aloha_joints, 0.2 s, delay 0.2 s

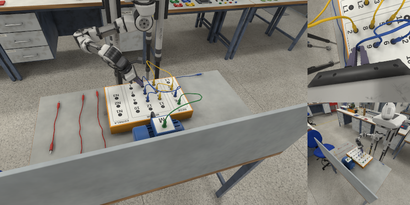R joints 98 75 -84 127 111 -86 -59, 560 -94 91, 2 56 -83, 100 -1 1, 11. Torso joints 602. Base. Camera 1272 -268 746, -63 23 -74, 29 96 5
[1.704, 1.311, -1.460, 2.215, 1.938, -1.501, -1.036, 0.10, 0.602, 0.000, 0.000, 0.000]

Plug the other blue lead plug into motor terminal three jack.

[1.707, 1.298, -1.492, 2.214, 1.900, -1.497, -1.044, 0.00, 0.601, 0.000, 0.000, 0.000]
